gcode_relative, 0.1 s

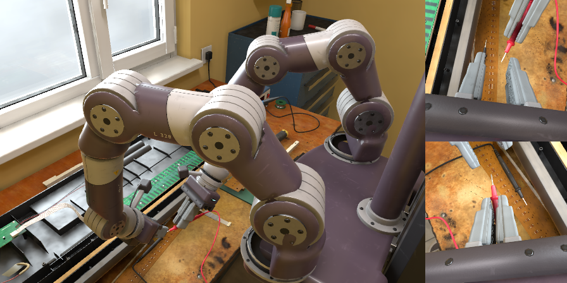R 369 96 843, 19 62 -76, 96 -29 0, 9. L 391 164 866, 8 -65 -75, -100 -3 -7, 30. Base. Camera -62 572 1553, 48 -67 -57, -80 -60 4

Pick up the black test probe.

T1 G91 G1 X-0.5 Y-21.3 Z3.6 A-0.6 B1.6 C-1.3 S0.0
T2 G91 G1 X2.7 Y-4.9 Z-9.6
